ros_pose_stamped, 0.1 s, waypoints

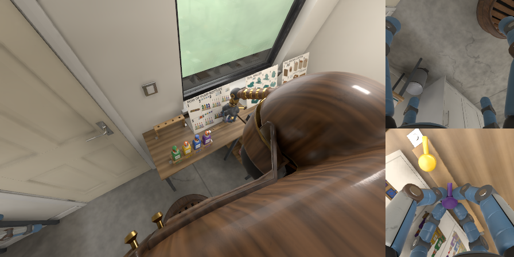R 496 -690 857, 0 0 -100, -17 99 0, 23, tips 0 -20 179, 20 0 179, 0 23 179, -23 0 178. L 366 513 1194, 0 0 -100, 0 -100 0, 195, tips 0 110 179, 110 0 179, 0 -110 179, -110 0 179. Base. Head -35 55. Camera 93 -43 1733, 47 -33 -82, -57 -82 0
right_pose: {position: {x: 0.4964, y: -0.6904, z: 0.8570}, orientation: {x: 0.084, y: -0.996, z: 0.001, w: 0.001}}
right_gripper: {position: 0.0229}
right_thumb: {thumb_x: 0.0000, thumb_y: -0.0197, thumb_z: 0.1791}
right_index: {index_x: 0.0196, index_y: 0.0003, index_z: 0.1792}
right_middle: {middle_x: -0.0005, middle_y: 0.0227, middle_z: 0.1786}
right_ring: {ring_x: -0.0229, ring_y: 0.0004, ring_z: 0.1782}
left_pose: {position: {x: 0.3661, y: 0.5133, z: 1.1943}, orientation: {x: 1.000, y: 0.000, z: -0.001, w: 0.000}}
left_gripper: {position: 0.1954}
left_thumb: {thumb_x: 0.0000, thumb_y: 0.1098, thumb_z: 0.1788}
left_index: {index_x: 0.1098, index_y: 0.0000, index_z: 0.1788}
left_middle: {middle_x: 0.0000, middle_y: -0.1098, middle_z: 0.1788}
left_ring: {ring_x: -0.1098, ring_y: 0.0000, ring_z: 0.1788}
base: {forward: 0.0000, left: 0.0000, turn_left: 0.000}
head: {pan: -0.607, tilt: 0.963}

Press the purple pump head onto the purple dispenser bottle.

right_pose: {position: {x: 0.4886, y: -0.6568, z: 0.9185}, orientation: {x: 0.029, y: -1.000, z: 0.001, w: 0.002}}
right_gripper: {position: 0.0081}
right_thumb: {thumb_x: 0.0000, thumb_y: -0.0103, thumb_z: 0.1744}
right_index: {index_x: 0.0051, index_y: -0.0002, index_z: 0.1717}
right_middle: {middle_x: 0.0006, middle_y: 0.0097, middle_z: 0.1716}
right_ring: {ring_x: -0.0116, ring_y: 0.0003, ring_z: 0.1724}
left_pose: {position: {x: 0.3658, y: 0.5136, z: 1.1940}, orientation: {x: 1.000, y: 0.000, z: 0.000, w: 0.001}}
base: {forward: -0.0005, left: -0.0004, turn_left: -0.001}
head: {pan: -0.595, tilt: 0.964}
